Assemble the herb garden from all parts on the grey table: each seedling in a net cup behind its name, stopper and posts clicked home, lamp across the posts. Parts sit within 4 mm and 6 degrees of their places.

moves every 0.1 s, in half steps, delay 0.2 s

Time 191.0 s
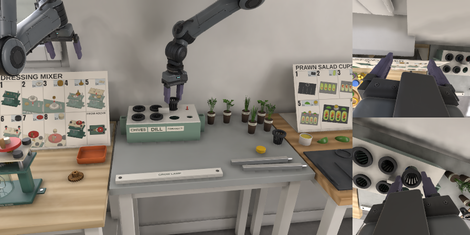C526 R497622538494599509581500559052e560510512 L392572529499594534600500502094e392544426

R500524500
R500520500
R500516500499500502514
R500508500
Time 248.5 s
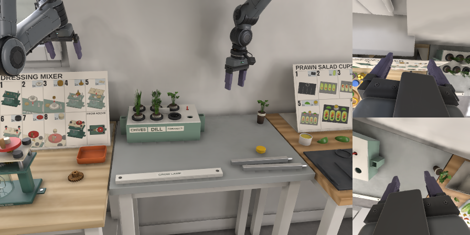C526 R569608547498600502582500557067e590484499 L392572529499594534600500502094e392544426

R597526514499508497500
R592530511499506497500
R572534511
R556534508
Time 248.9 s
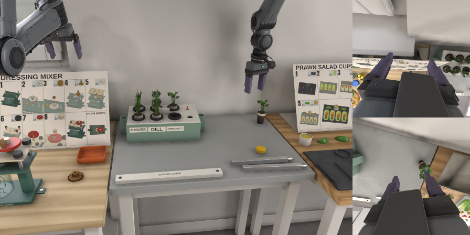C526 R590614550499600500585501552067e588488500 L392572529499594534600500502094e392544426

R532530506
R514524502
R504514500
hold
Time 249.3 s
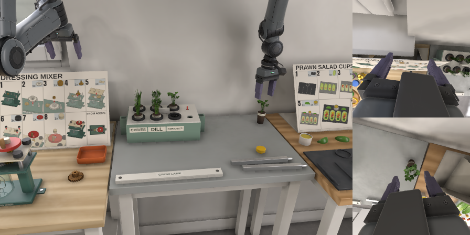C526 R599620551499600500585501552067e583495503 L392572529499594534600500502094e392544426

hold
hold
R497516501498502499500
R496532500499502497497
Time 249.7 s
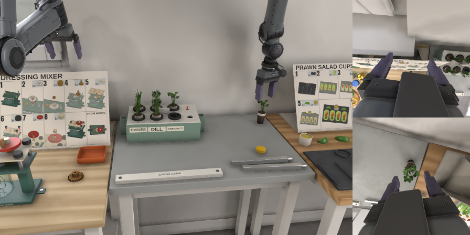C526 R599621551500600500585500552067e583495503 L392572529499594534600500502094e392544426

R494534499
R500526500
R502514501
R498504499500500500497
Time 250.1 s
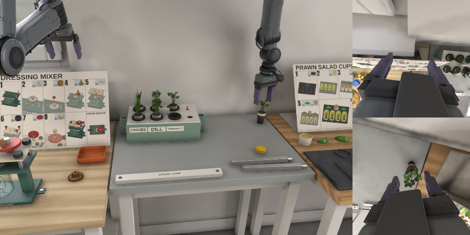C526 R598627551501600500586500551064e578501505 L392572529499594534600500502094e392544426

hold
R502498501500500500497
R502500501
R500502500500500500497
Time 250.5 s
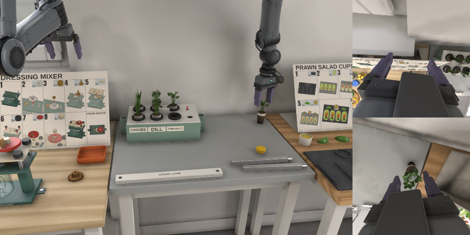C526 R598628551501600500586500551058e577502505 L392572529499594534600500502094e392544426

R500502500
R500500500500500500497
hold
R500500500500500500497
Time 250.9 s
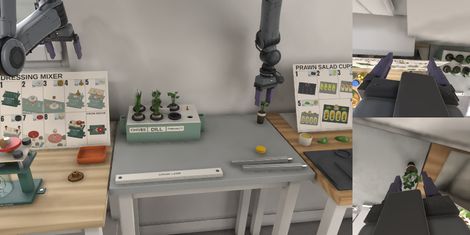C526 R598628551501600500586500551052e577502505 L392572529499594534600500502094e392544426

hold
R500500500500500500497
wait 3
R490488498
R477474492
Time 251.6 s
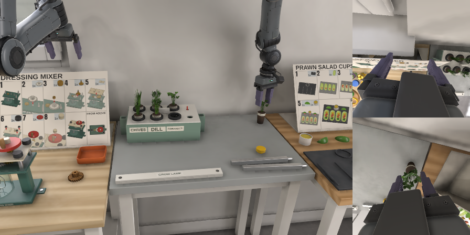C526 R598628551501600500586500551048e577502505 L392572529499594534600500502094e392544426

R457464485500498500500
R434462476500494500500e542450480
R417466471499492502500e534456483
R411468468499492502500e526466487
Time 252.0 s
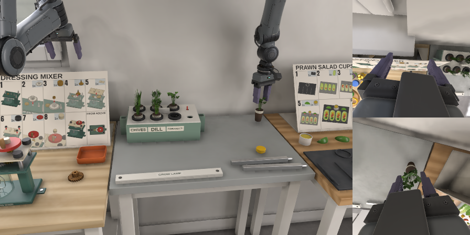C526 R591622549501600500585499552048e586493501 L392572529499594534600500502094e392544426

R408470467500490500500
R407472468500488500500
R407474468499488502500
R407472468499490502500
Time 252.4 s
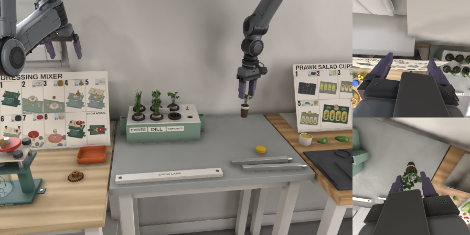C526 R572615542501600500581499558048e590487498 L392572529499594534600500502094e392544426

R408472467499488502500
R408474467499488502500e491494516
R408474467500488500500
R407472468500488500500
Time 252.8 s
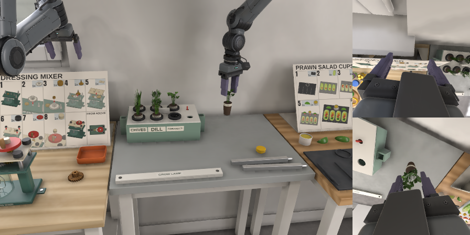C526 R551609535500600500576500565048e590486500 L392572529499594534600500502094e392544426

R408474467499488502500
R408474467499490502500
R408474467500490500500e460510539
R409476469500490500500e451510546
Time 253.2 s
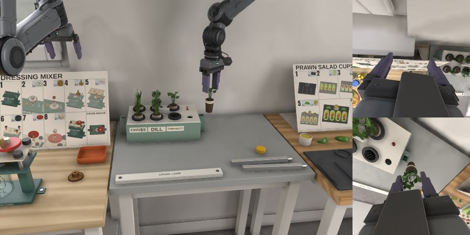C526 R530603527500600500570500572048e584488505 L392572529499594534600500502094e392544426

R409480469500490500500
R413486469500492500500
R427498473
R444510479498498499500
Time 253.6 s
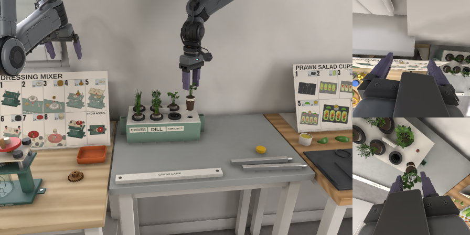C526 R510598520500600501564500577048e573492515 L392572529499594534600500502094e392544426

R464516488
R483516494
R496510498
R500504500
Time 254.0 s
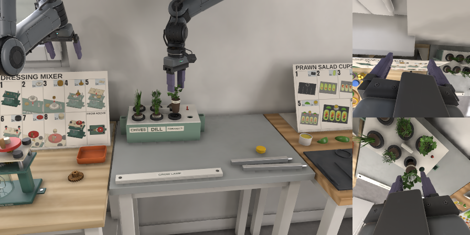C526 R499600517500600500563500578048e565496518 L392572529499594534600500502094e392544426

hold
hold
R502514501
R501530503501500503500
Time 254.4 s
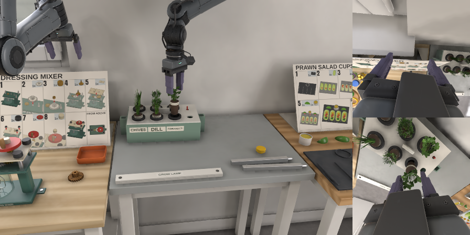C526 R499601516500600500563500578048e565497518 L392572529499594534600500502094e392544426

R500536500e495510498
R503538499e489512499
R501534503e491516496
R500530500
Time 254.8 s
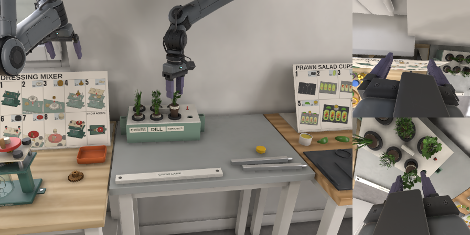C526 R499607517499600500563500578048e564499517 L392572529499594534600500502094e392544426

R500524500
R500518500500500500519
R500510500
R500504500
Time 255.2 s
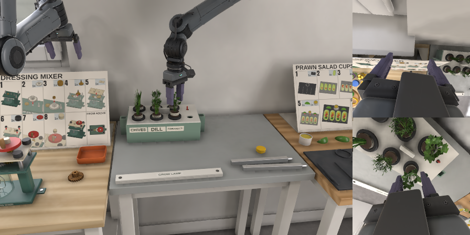C526 R499614517499600500563500578048e562502516 L392572529499594534600500502094e392544426

hold
hold
hold
hold
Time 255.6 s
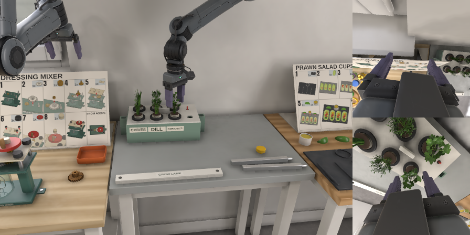C526 R499615517499600500563500578067e562503516 L392572529499594534600500502094e392544426

hold
R503484499
R511466496
R536460488
R565466479
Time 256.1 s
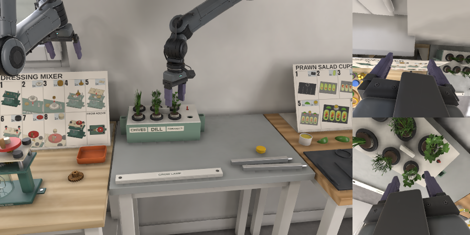C526 R500611516499600500563500578067e564501516 L392572529499594534600500502094e392544426

R585488473e570468462
R593510470
R593526470
R594534468501500498497
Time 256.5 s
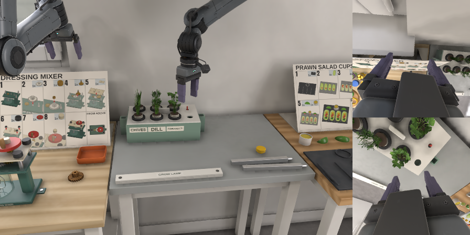C526 R517608511499600500563500578067e579494507 L392572529499594534600500502094e392544426

R593536470
R591538469500500500500e543484449
R593538470e534484454
R590538471500500500497e533492447
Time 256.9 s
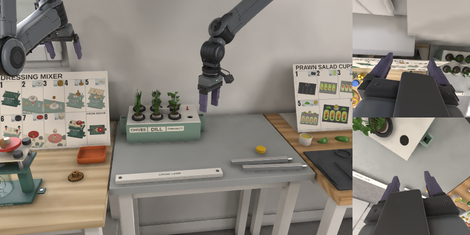C526 R538616504500600500563500578065e591491495 L392572529499594534600500502094e392544426

R591538469e530498443
R591538469500500500497
R592538472
R589542473500500500497
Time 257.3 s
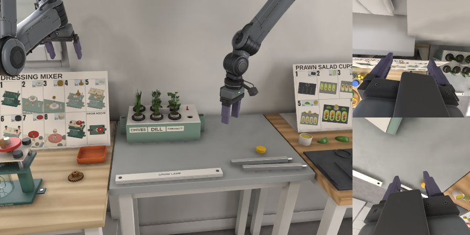C526 R558624497500600500563500578059e597490484 L392572529499594534600500502094e392544426

R584544470
R578546474500500500497e500522476
R565546479e494526484
R547544484501500498497e487530499
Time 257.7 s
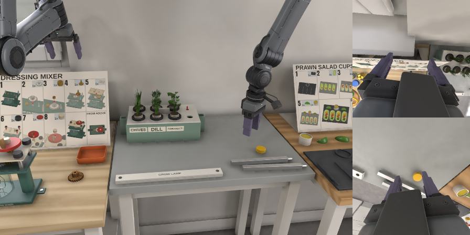C526 R577634491500600500563500578053e598493478 L392572529499594534600500502094e392544426

R525534494503500499500e489522506
R511524496e491518505
R503512499
hold
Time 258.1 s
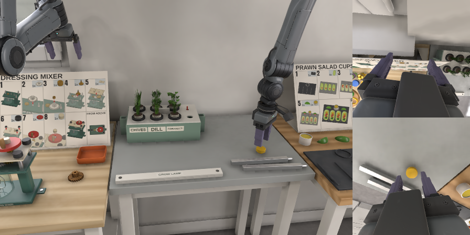C526 R584642489500600501563499578050e596498479 L392572529499594534600500502094e392544426

hold
R502518501
R502534501497500501500
R497534501
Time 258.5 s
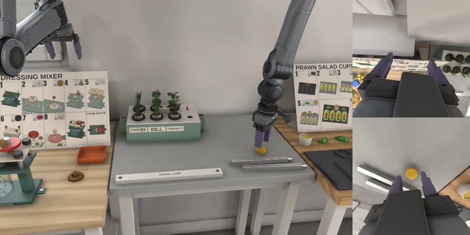C526 R584644489500600501563499578050e595500479 L392572529499594534600500502094e392544426

R499526502
R503514499
R500504500
hold
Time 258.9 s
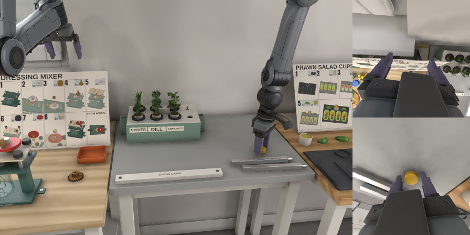C526 R584650489500600499563501578050e591505480 L392572529499594534600500502094e392544426

R500500500500500500476
hold
hold
hold
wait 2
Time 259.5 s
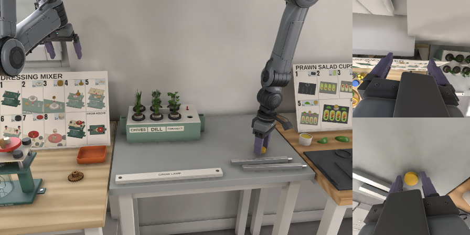C526 R584650489500600499563501578036e591505480 L392572529499594534600500502094e392544426

hold
hold
R491486505
R478472510
R455462521
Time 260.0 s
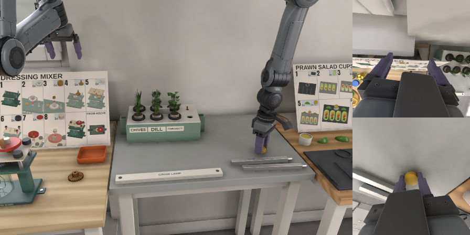C526 R583649489500600499563501578034e592504480 L392572529499594534600500502094e392544426

R432458528
R417456537
R412458539e495488526
R410462538500500500500e488494532
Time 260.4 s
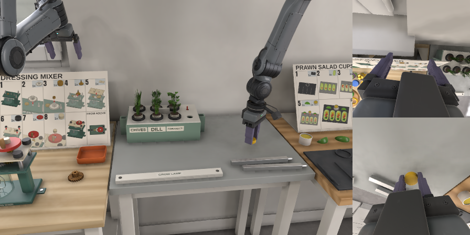C526 R570640495500600500563500578034e594499482 L392572529499594534600500502094e392544426

R407464539e483500532
R407464539e480504535
R409464540e474508537
R409466540e470510541
